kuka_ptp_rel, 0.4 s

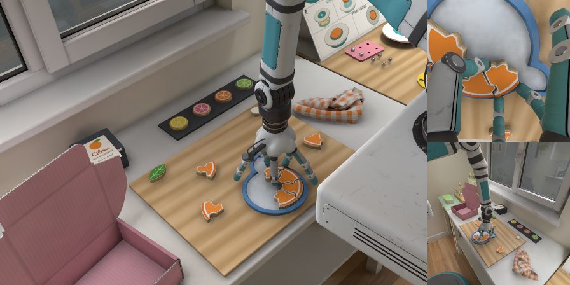R joints 10 61 110 1 9 43, 484 -71 39, 0 0 -100, 59 -81 0, 55, tips 0 -36 147, 96 -31 142, 21 29 147, -20 29 146, -96 -32 142. Torso joints 860. Base. Camera -91 586 926, 58 -47 -66, -69 -72 -10

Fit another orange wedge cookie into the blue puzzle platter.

PTP_REL {A1 0.09, A2 -1.22, A3 0.83, A4 -0.07, A5 0.39, A6 -0.02}
GRIP(75.6)
SET_thumb({thumb_x 0.0, thumb_y -10.5, thumb_z -1.0})
SET_index({index_x 11.3, index_y -4.3, index_z -8.3})
SET_middle({middle_x 6.3, middle_y 8.8, middle_z -0.1})
SET_ring({ring_x -6.4, ring_y 9.0, ring_z 0.0})
SET_little({little_x -11.9, little_y -3.5, little_z -8.8})
